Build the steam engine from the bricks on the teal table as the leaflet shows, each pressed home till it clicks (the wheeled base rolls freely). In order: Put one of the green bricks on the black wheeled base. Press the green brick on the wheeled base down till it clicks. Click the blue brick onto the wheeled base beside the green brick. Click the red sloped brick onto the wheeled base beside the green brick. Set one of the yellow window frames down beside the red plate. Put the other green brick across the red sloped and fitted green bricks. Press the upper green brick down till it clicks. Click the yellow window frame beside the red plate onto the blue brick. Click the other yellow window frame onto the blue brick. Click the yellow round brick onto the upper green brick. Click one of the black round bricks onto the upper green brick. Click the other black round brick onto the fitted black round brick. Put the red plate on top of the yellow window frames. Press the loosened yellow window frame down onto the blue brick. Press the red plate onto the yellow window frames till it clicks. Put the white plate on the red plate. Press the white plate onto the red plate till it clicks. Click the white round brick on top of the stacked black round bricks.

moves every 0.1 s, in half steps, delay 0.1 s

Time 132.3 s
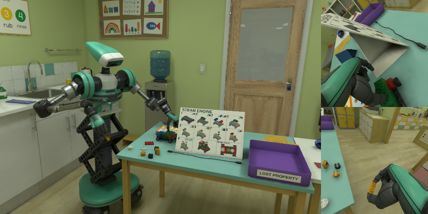C513 R420625601539591518541500409015t515526624i516567625m506545562r490543556l478542551e309595637 L524642670500600501410500544047t516494625i515408625m506457574r490459566l478461559e483614762

L502474501t499504499
L500482500
Lt499502500
hold
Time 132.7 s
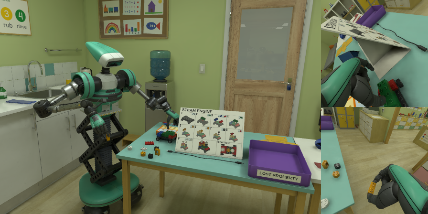C513 R420625601539591518541500409015t515526624i516567625m506545562r490543556l478542551e309595637 L525638670501600501410500544050t515497624i515408625m506457574r490459566l478461559e484613761

hold
R520508514500496500500 L499488502500506500500t500496500i500506500
R542516527501492498500 L496476502497514501500t500490500i500511500
R565522543501486498500e541502466 L493478505497526501500t500496501i500505501
R578526557501484498500e557532473 L486492508499534502500t501487500i501513500m500500499r500500499l501500499
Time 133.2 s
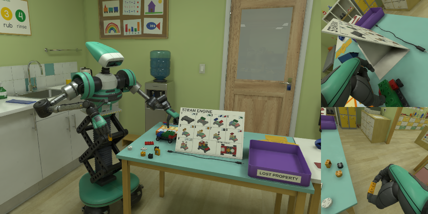C513 R424627604538590519543500410015t515526624i516567625m506545562r490543556l478542551e311594634 L524636670501600500412501548044t515494624i515414625m506457574r490459566l478461559e484613762

R585524568501484498500e570562487 L480498511499538502500t500497500i500505500m500500501r500500501l501500500
R583522576502484497500 L474500513499540502500
R576518584502484497500 L472498512498540503500t500499500i500502500m500500501r500500501
R568520590501486498500 L471500513498540503500t500499500i500499500
